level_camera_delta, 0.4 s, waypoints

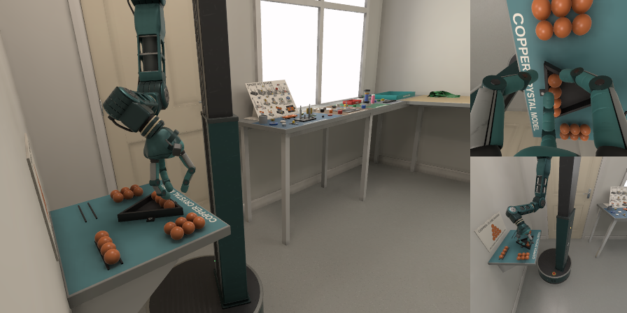R -177 283 662, 9 100 -1, -99 9 -8, 37, tips 0 -27 152, 24 14 152, -23 13 152. Base. Camera 356, -2 29 96, 100 6 0

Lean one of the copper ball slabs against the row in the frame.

R538510469466448511498t500501500i499500501m501500501 B500500500
